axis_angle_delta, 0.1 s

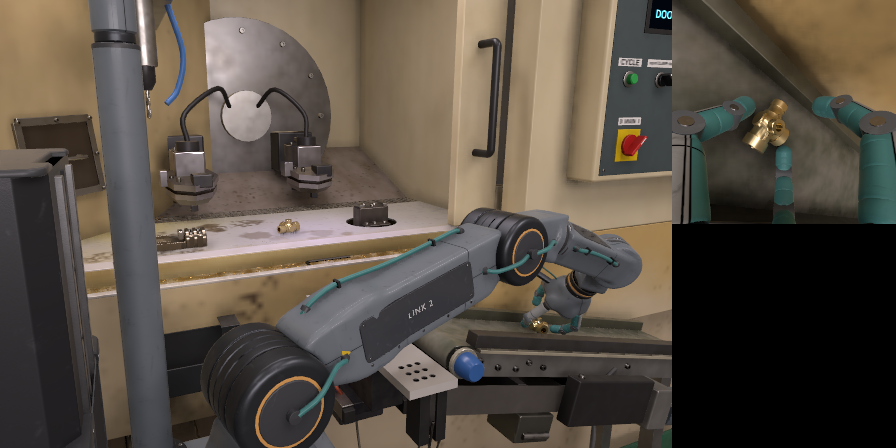R 758 289 790, 9 69 -72, 99 3 15, 60, tips 0 -38 147, 33 19 146, -33 19 147. Camera -68 -499 1238, 38 90 -22, 92 -39 0

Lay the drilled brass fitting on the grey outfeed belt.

position: 0.0 0.0 0.0; gripper: 4.6; thumb: 0.0 0.9 0.0; index: -0.7 -0.5 0.0; middle: 0.8 -0.4 0.0
